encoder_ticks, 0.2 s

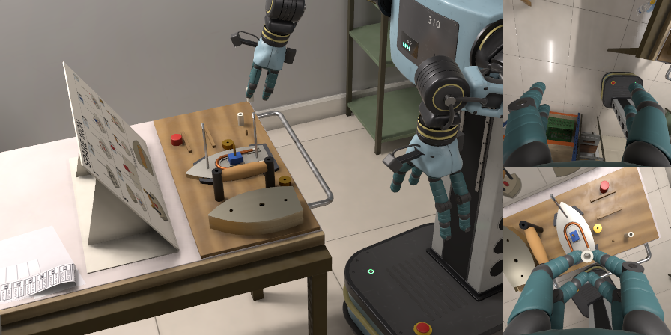R joints 119 49 -110 125 -90 85 15, 429 -179 190, 26 -15 -95, -51 -86 0, 10, tips 19 -13 130, 19 13 131, -19 6 131, -19 -5 131. L joints 149 76 -130 102 106 -105 113, 412 410 278, 0 0 -100, 0 -100 0, 112, tips 19 66 131, 19 -66 131, -19 -66 131, -19 66 131. Torso joints 581. Base. Camera 1033 1129 1057, -32 -73 -60, -90 44 -6
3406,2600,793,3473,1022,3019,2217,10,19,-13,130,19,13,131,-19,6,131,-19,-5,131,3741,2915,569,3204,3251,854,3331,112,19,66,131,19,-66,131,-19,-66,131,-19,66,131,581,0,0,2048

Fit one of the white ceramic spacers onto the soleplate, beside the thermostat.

3389,2588,803,3479,1006,2984,2121,0,19,-5,127,19,1,126,-19,-4,125,-19,7,125,3741,2915,570,3203,3251,855,3331,112,19,66,131,19,-66,131,-19,-66,131,-19,66,131,581,0,0,2048
